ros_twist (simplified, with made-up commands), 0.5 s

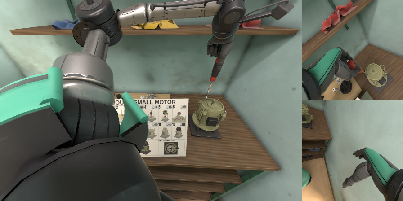R 259 -376 481, 0 0 -100, 99 14 0, 96, tips 15 -12 123, 21 106 124, 4 106 125, -13 107 122, -28 104 102. L 519 285 415, 18 -5 -98, -83 -55 -12, 14, tips 15 -26 124, 15 -66 125, 7 -45 63, -10 -43 56, -22 -42 51. Base. Head 57 39. Camera 51 72 581, 42 65 -63, 84 -55 -1

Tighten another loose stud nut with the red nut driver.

right_twist: {linear: {x: 0.000, y: 0.000, z: 0.000}, angular: {x: 0.00, y: 0.00, z: 0.00}}
right_gripper: {position: 0.096}
right_thumb: {thumb_x: 0.000, thumb_y: 0.000, thumb_z: 0.000}
right_index: {index_x: 0.000, index_y: 0.000, index_z: 0.000}
right_middle: {middle_x: 0.000, middle_y: 0.000, middle_z: 0.000}
right_ring: {ring_x: 0.000, ring_y: 0.000, ring_z: 0.000}
right_little: {little_x: 0.000, little_y: 0.000, little_z: 0.000}
left_twist: {linear: {x: 0.015, y: 0.009, z: -0.002}, angular: {x: -0.01, y: -0.06, z: 0.66}}
left_gripper: {position: 0.000}
left_thumb: {thumb_x: -0.002, thumb_y: 0.000, thumb_z: 0.001}
left_index: {index_x: 0.000, index_y: 0.000, index_z: 0.000}
left_middle: {middle_x: 0.000, middle_y: 0.000, middle_z: 0.000}
left_ring: {ring_x: 0.000, ring_y: 0.000, ring_z: 0.000}
left_little: {little_x: 0.000, little_y: 0.000, little_z: 0.000}
cmd_vel: {linear: {x: 0.000, y: 0.000}, angular: {z: 0.000}}
head: {pan: 0.00, tilt: 0.00}
